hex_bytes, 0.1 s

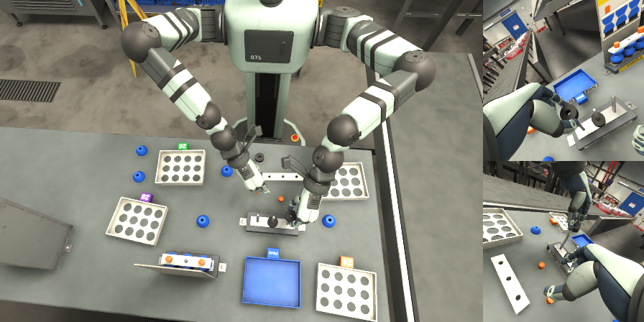R 32 799 312, 36 93 12, 34 -1 -94, 33, tips 13 8 104, 13 70 105, 5 36 62, -8 33 55. L 101 762 200, -35 94 2, 1 -2 100, 16, tips 13 -19 104, 12 -59 105, 6 -37 56, -8 -35 50. Base. Camera 1771, -4 90 43, 100 4 0

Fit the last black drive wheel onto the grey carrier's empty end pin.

7FC6E886A7D97F58639668008008008008008008008008008008008007F6803806800800800FDC800800800800800800800800800800800800800800800
